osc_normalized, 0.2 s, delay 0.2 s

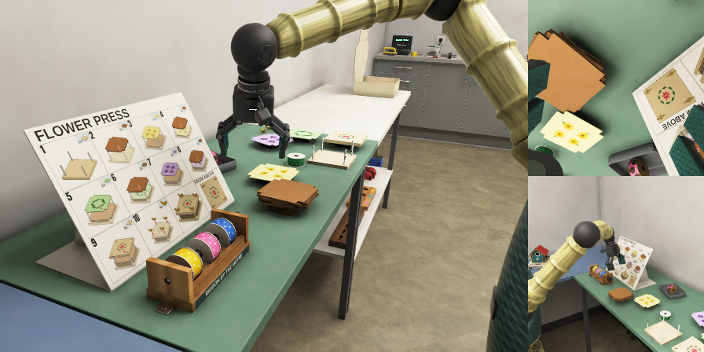R 699 -96 169, 13 -25 -96, 90 44 1, 112. Camera 293 669 447, 41 -84 -36, -89 -45 2

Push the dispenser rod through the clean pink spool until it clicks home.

[0.005, -0.010, 0.016, -0.007, -0.001, 0.025, -1.00]
